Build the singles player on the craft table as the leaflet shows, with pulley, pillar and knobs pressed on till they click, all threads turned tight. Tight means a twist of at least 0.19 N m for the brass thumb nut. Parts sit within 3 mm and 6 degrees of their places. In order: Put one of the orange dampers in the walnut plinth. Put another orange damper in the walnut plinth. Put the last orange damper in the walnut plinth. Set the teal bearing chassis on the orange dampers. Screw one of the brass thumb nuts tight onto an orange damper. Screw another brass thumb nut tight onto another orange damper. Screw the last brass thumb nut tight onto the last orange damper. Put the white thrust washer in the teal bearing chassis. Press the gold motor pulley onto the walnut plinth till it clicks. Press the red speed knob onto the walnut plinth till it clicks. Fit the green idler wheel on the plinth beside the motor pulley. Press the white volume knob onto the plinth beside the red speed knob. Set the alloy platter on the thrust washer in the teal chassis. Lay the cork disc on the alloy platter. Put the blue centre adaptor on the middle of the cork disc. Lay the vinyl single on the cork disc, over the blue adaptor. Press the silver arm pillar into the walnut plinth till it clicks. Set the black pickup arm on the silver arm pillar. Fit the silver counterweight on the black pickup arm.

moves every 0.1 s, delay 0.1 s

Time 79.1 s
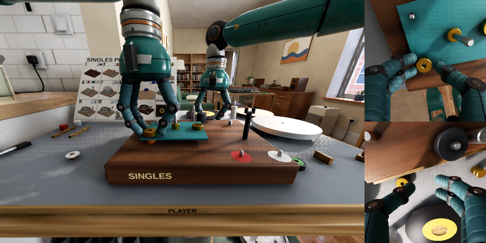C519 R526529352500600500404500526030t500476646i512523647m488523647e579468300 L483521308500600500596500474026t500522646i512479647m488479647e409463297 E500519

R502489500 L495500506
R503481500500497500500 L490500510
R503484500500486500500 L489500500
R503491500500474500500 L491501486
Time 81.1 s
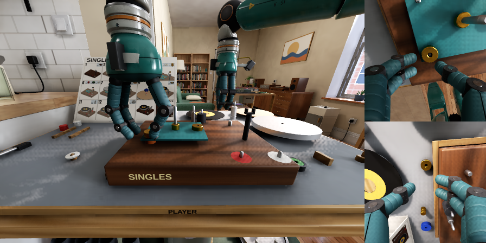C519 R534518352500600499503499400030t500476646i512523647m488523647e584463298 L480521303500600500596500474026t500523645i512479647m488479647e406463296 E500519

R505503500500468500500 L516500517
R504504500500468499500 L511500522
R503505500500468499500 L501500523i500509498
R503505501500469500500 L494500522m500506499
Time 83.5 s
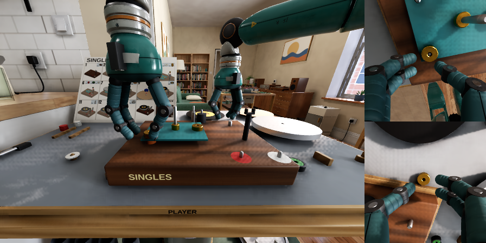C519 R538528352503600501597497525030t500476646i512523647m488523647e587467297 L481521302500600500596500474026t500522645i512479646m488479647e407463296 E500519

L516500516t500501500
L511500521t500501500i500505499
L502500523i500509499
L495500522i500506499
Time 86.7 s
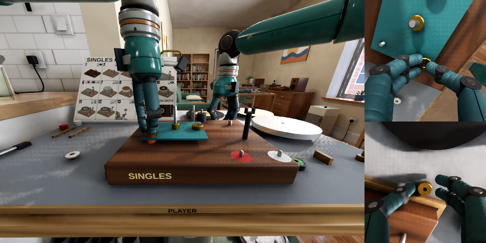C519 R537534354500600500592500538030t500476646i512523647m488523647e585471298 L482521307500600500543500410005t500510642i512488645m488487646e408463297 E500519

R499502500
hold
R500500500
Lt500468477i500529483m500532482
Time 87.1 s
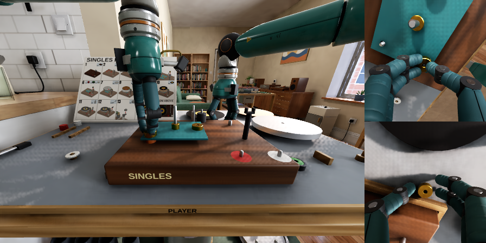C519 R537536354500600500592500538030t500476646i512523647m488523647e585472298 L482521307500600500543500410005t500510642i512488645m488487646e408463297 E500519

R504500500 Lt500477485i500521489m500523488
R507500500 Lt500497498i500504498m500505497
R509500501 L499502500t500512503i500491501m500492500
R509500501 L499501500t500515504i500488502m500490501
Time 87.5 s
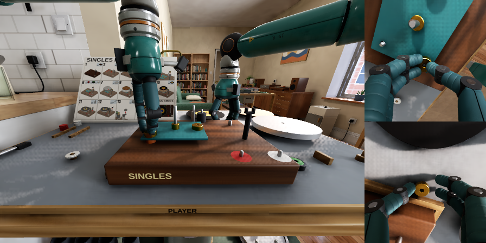C519 R539535354500600500592500538030t500476646i512523647m488523647e586472297 L482521307500600500542500409007t500511642i512487645m488486645e408463297 E500519

R509500500 L500499499t500518505i500486502m500488502
R508500500 L499497499t500517504i500493501m500494501
R508500500 L496492500t500505501i500498500m500498500
R508500500 L491489501t500498500i500501500m500501500
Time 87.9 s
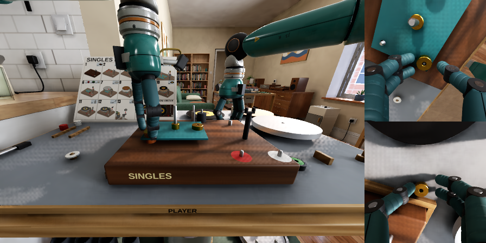C519 R543535354500600500592500538030t500476646i512523647m488523647e589471296 L481519307500600500542500409036t500529646i512476647m488476647e407463297 E500519

R504499500 L478486501t500496499
R499498500 L466484500t500497499
R497494500 L458484499
R498490500 L455484499t500499500
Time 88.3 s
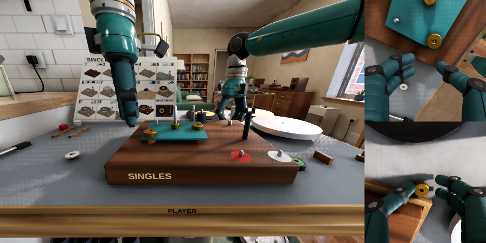C519 R544535354500600500592500538030t500476646i512523647m488523647e590471296 L471513307501600501542500409031t500525645i512477647m488477647e400460293 E500519

R500487500 L455483500e465486471
R500487500 L455483500e467486469
R500491500 L456484500e470487468
L457486499e475489469
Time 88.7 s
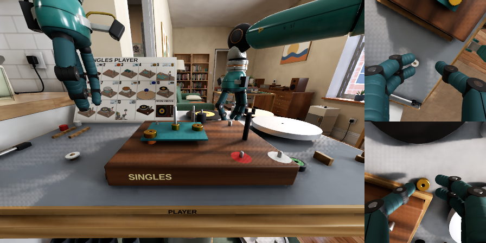C519 R543530354500600500592500538030t500476646i512523647m488523647e589469296 L451506307501600501542500409030t500524646i512477647m488477647e384454280 E500519

L462486500
L468488500
L475491500
L482493500
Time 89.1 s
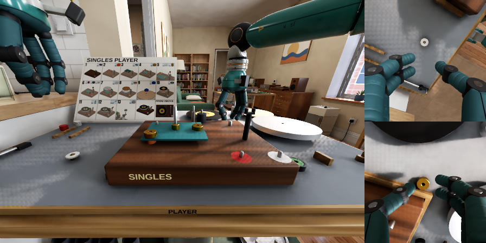C519 R543529354500600500592500538030t500476646i512523647m488523647e589468296 L436501307501600500542500409030t500524646i512477647m488477647e374450267 E500519

L490496501
hold
hold
hold
R500495499500501500500
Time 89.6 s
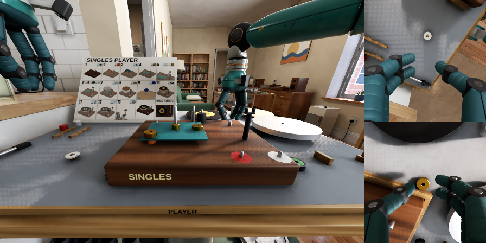C519 R543529354500600500592500538030t500476646i512523647m488523647e589468296 L432499307500600500542500409030t500524646i512477647m488477647e372449263 E500519

R500491497500503500500
R500494494501508499500
R500500492501512498500
R500502495500509498500
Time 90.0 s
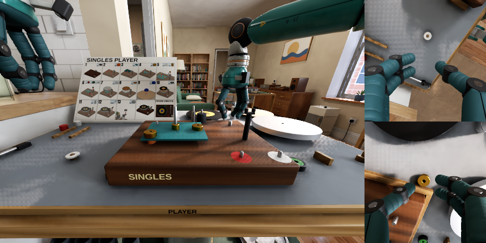C519 R543527352501600501595499530030t500476646i512523647m488523647e591467295 L432499307500600500542500409030t500524646i512477647m488477647e372449264 E500519

R499501498
hold
hold
R500496501500497500500
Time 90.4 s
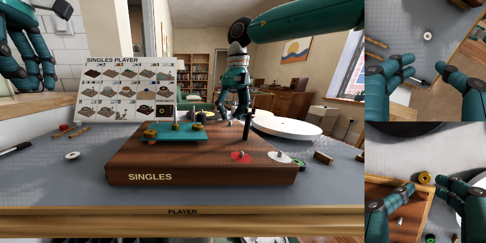C519 R543528351503600501597497525030t500476646i512523647m488523647e591467295 L432499307500600500542500409030t500524646i512477647m488477647e372449264 E500519

R499492503500493500500
R498495505500486501500
R497501507500480501500
R498505507499478501500
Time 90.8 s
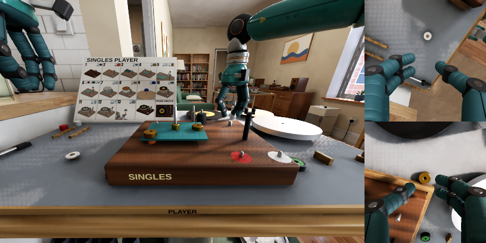C519 R543525352502600501593498536030t500476646i512523647m488523647e590466296 L432499307500600500542500409030t500524646i512477647m488477647e372449264 E500519

R498505507499479501500
R499503504500487501500
hold
hold
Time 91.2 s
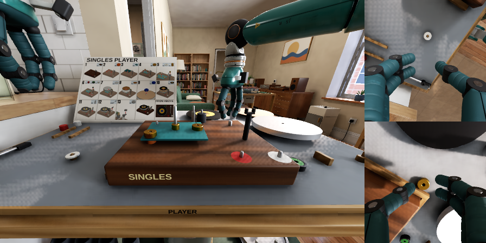C519 R542527355500600500580500560030t500476646i512523647m488523647e588467297 L432499307500600500542500409030t500524646i512477647m488477647e372449264 E500519

R500500500500500500500
hold
R500502500
R501507500
R501513500
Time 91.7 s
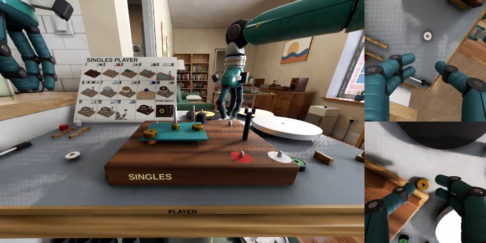C519 R542528355500600500580500560030t500476646i512523647m488523647e588468297 L432499307500600500542500409030t500524646i512477647m488477647e372449264 E500519

R501514500
R500512500
R500510500
R500508500
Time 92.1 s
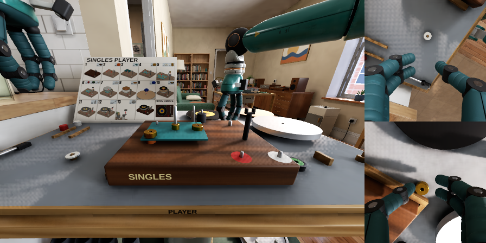C519 R542533355500600500580500560030t500476646i512523647m488523647e588470296 L432499307500600500542500409030t500524646i512477647m488477647e372449264 E500519

R500504500
hold
hold
R504500500
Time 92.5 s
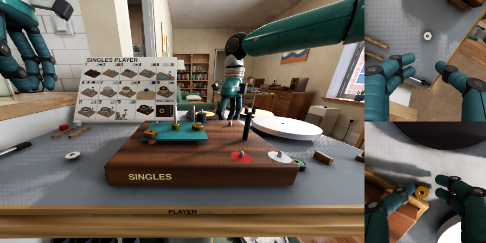C519 R542535355500600500580500560030t500476646i512523647m488523647e588471296 L432499307500600500542500409030t500524646i512477647m488477647e372449264 E500519

R508500500
R510500500
R510500500
R510500500
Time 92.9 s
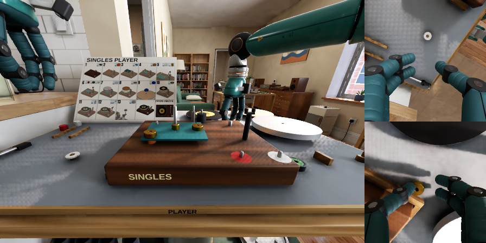C519 R546535355500600500580500560030t500476646i512523647m488523647e589471296 L432499307500600500542500409030t500524646i512477647m488477647e372449264 E500519

R509500500
Rt500501499
R500498500
R498494500
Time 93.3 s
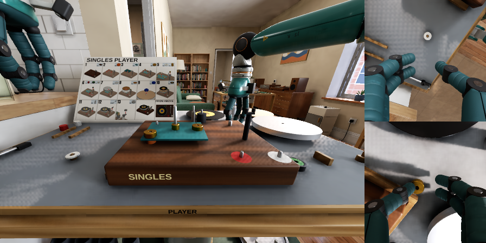C519 R549535355500600500580500560030t500476646i512523647m488523647e592471295 L432499307500600500542500409030t500524646i512477647m488477647e372449264 E500519

R499490500
R500487500
R500486500
R500491500
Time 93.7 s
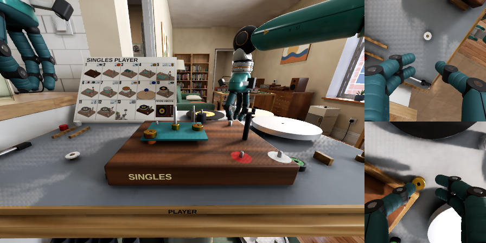C519 R548529355500600500580500560029t500476645i512523647m488523647e592468295 L432499307500600500542500409030t500524646i512477647m488477647e372449264 E500519

hold
hold
R500490500500499500500
R500481499500496500500
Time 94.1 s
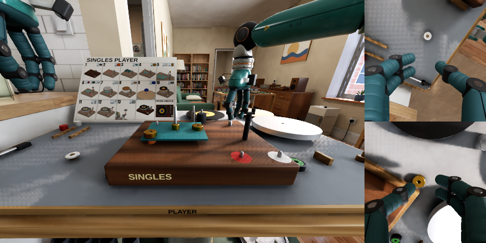C519 R548528355500600500580500560029t500476645i512523647m488523647e592468295 L432499307500600500542500409030t500524646i512477647m488477647e372449264 E500519

R500482497501485500500
R500489496501475500500
R501494496500470500500
R500496495500469499500
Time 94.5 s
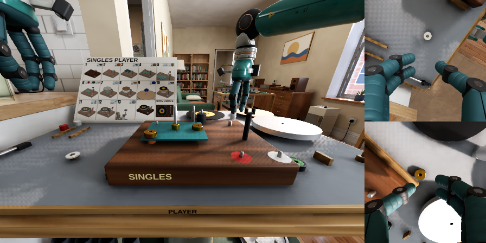C519 R548521353500600501556499583029t500476645i512523647m488523647e593465294 L432499307500600500542500409030t500524646i512477647m488477647e372449264 E500519

R500499494501470499500
R500503494501470500500
R501506495501469500500
R500508497501469500500
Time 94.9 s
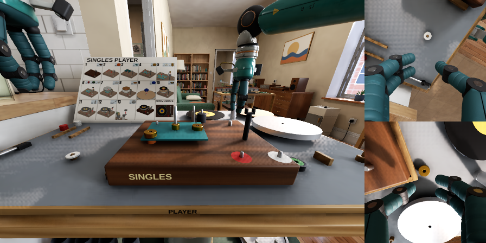C519 R548522351500600502520498598029t500476645i512523647m488523647e595465293 L432499307500600500542500409030t500524646i512477647m488477647e372449264 E500519

R500508499501470500500e502500499
R500508499501471500500
R500508499501474500500
R500510499500480500500
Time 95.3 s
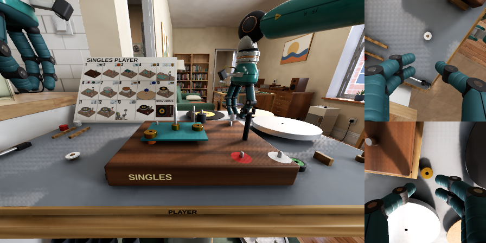C519 R548525350500600503476497597029t500476645i512523647m488523647e596466292 L432499307500600500542500409030t500524646i512477647m488477647e372449264 E500519

R500507500500489500500
hold
hold
hold
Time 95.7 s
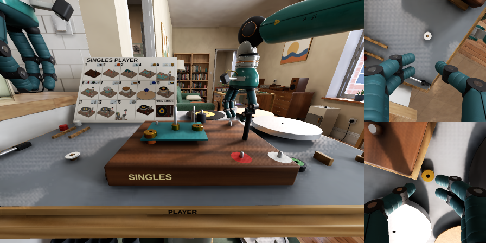C519 R548528350499600503462497592029t500476645i512523647m488523647e596467292 L432500307500600500542500409030t500524646i512477647m488477647e372449264 E500519

R498508501
R496516503
R496518502
R498514501
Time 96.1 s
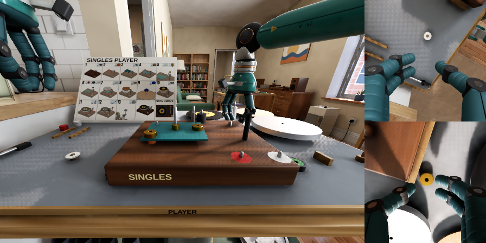C519 R547532351499600503462497592029t500476645i512523647m488523647e595469293 L432500307500600500542500409030t500524646i512477647m488477647e372449264 E500519

R499512500
R500512500
R500513500t500499502 L500501501
hold
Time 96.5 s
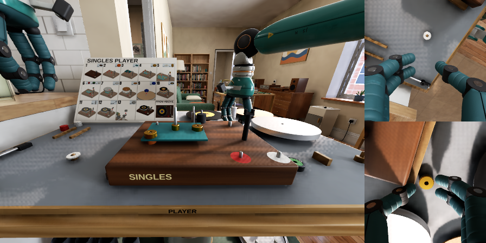C519 R547534351500600502462498593029t500477644i512523647m488523647e594471294 L432500307500600500542500409030t500524646i512477647m488477647e372450264 E500519

hold
hold
R500504500t500498503
R499495500
R499486500t500497503
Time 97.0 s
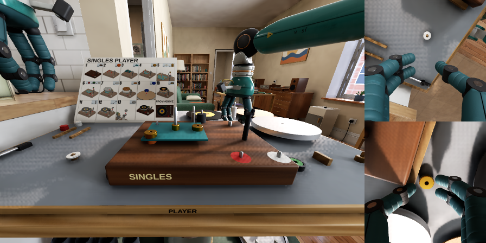C519 R547534351500600502462498593028t500477645i512523647m488523647e594470294 L432500307500600500542500409030t500524646i512477647m488477647e372450264 E500519

R500480500t500498501
R500486499t500500499
R500495500t500501498
hold
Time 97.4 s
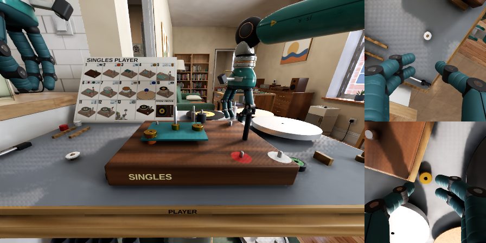C519 R547528351499600503462497593031t500475647i512523647m488523647e595467293 L432499307500600500542500409030t500524646i512477647m488477647e372449264 E500519

hold
R500496500500506500500
R500492500500513500500
R500494500500521500500
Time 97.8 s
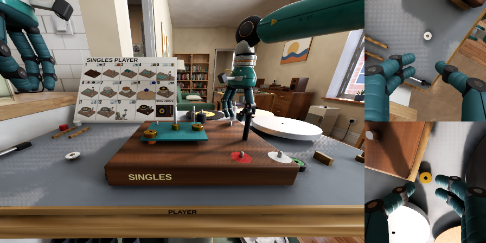C519 R547527351499600503465497594030t500476646i512523647m488523647e595467293 L432499307500600500542500409030t500524646i512477647m488477647e372449264 E500519

R500500500499528500500
R499502500499531500500
R499502500500531500500
R500502501500531500500
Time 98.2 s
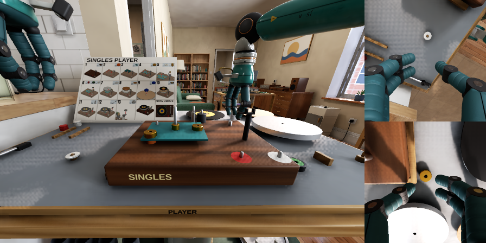C519 R546526351500600503508497600030t500476646i512523647m488523647e594467293 L432500307500600500542500409030t500524646i512477647m488477647e372449264 E500519

R500502501500531500500
R500502500499531500500
R500502500499531500500
R500502500500531500500
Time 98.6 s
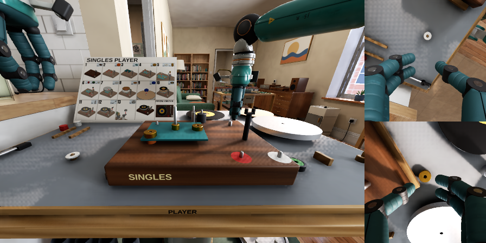C519 R546526351502600502547497588030t500476646i512523647m488523647e594467294 L432500307500600500542500409030t500524646i512477647m488477647e372449264 E500519

R500502500500531500500
R499501500500531500500
R499501500500531500500
R500502500500531500500
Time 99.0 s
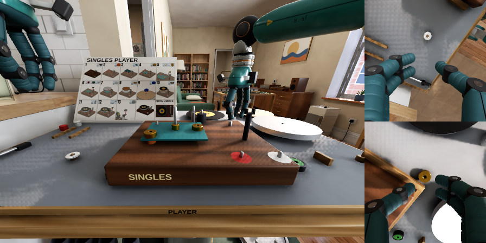C519 R546527351503600502585497553030t500476646i512523647m488523647e593468294 L432500307500600500542500409030t500524646i512477647m488477647e372449264 E500519

R500502500499529500500
R500501500499518500500
hold
hold
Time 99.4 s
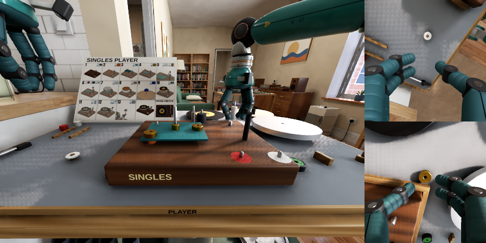C519 R546528351503600500597497523030t500476646i512523647m488523647e592468294 L432500307500600500542500409030t500524646i512477647m488477647e372449264 E500519

R500509501
R499517502
R499519501500500500500
R499514501
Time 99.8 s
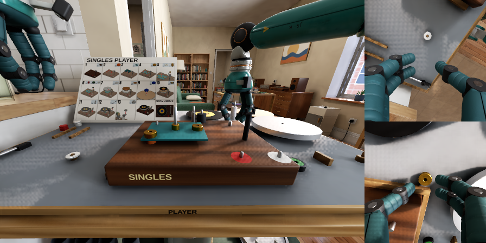C519 R546531352503600500597497522030t500476646i512523647m488523647e592470295 L432500307500600500542500409030t500524646i512477647m488477647e372449264 E500519

R500512500e500502500
R500509500
R500505500
hold
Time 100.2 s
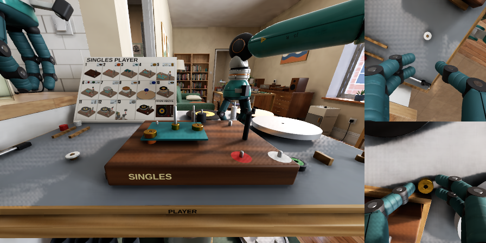C519 R546537352503600500597497522030t500476646i512523647m488523647e591471295 L432499307500600500542500409030t500524646i512477647m488477647e372449264 E500519

hold
hold
R500502500
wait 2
R501501499500501500500t500504500i500495500m500495500
Ri500494500
Rt500505500m500495500
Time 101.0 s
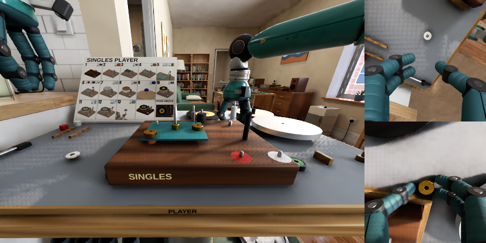C519 R546537352502600501598497521027t500477645i512521647m488521647e592472295 L432499307500600500542500409030t500524646i512477647m488477647e372449264 E500519

Rt500505500i500494500m500495500
R501501500500499500500t500505500i500494500m500495500
Rt500506500i500494500m500494500
R501501500t500501500i500494500m500494500
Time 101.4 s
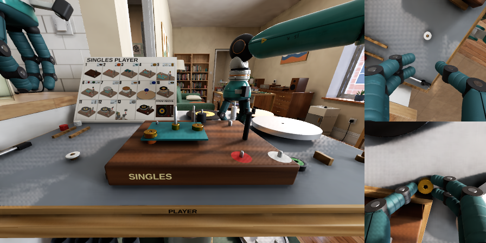C519 R546537352502600501598498522019t500480646i512515647m488516647e592472295 L432499307500600500542500409030t500524646i512477647m488477647e372449264 E500519

Rt500504499i500498499m500498499
R501500500500500499500t500508497i500496498m500497498
R500489500t500511496i500495497m500496497
R497476499500499499500m500495498
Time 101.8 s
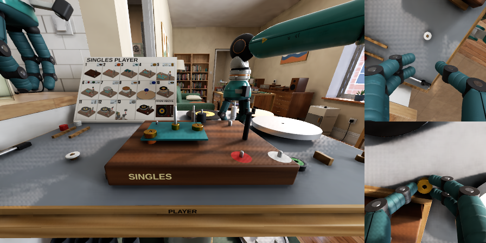C519 R546537352502600501598498522017t500480646i512513647m488514647e592471295 L432499307500600500542500409030t500524646i512477647m488477647e372449264 E500519

R490465496500494500500i500493498m500493498
R483462492500488500500i500493497
R476466490500479500500
R471474488500472500500
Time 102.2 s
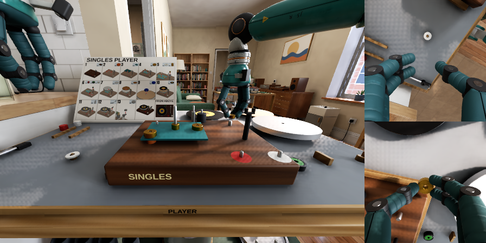C519 R542524350502600501595497531015t500482645i512514647m488514647e591465295 L432499307500600500542500409030t500524646i512477647m488477647e372449264 E500519

R466480486500468500500
R465483486500467500500
R464486485500467501500
R464487485499468501500
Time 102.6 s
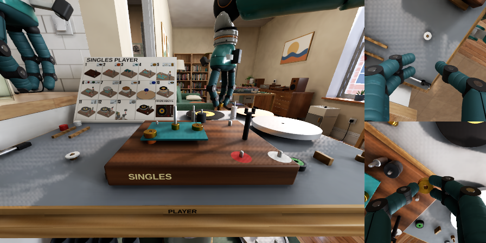C519 R528514345502600502572497569015t500482645i512513646m488514647e585461298 L432499307500600500542500409030t500524646i512477647m488477647e372449264 E500519

R463488485499468500500
R462488486500467500500
R463489485500468500500
R463489485499468500500
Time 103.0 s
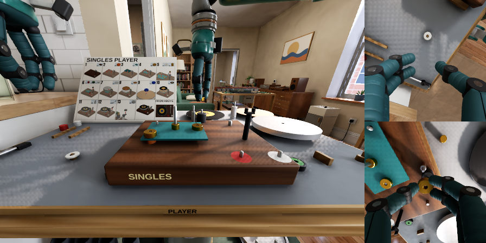C519 R512509339501600501531499595015t500482645i512513646m488514647e575459301 L432499307500600500542500409030t500524646i512477647m488477647e372449264 E500519

R463492485499468500500
R463496485500467501500
R465504486500468501500
R469512488500471500500
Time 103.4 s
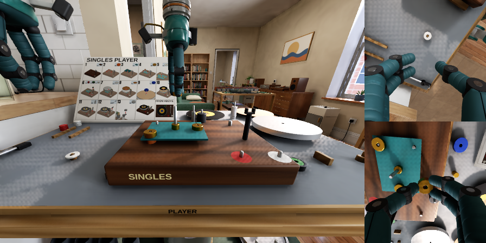C519 R493505332500600501477499597015t500482645i512513646m488514647e559458302 L432499307500600500542500409030t500524646i512477647m488477647e372449264 E500519

R480519492500479500500
R490520497500487500500
R497512499500494500500
hold
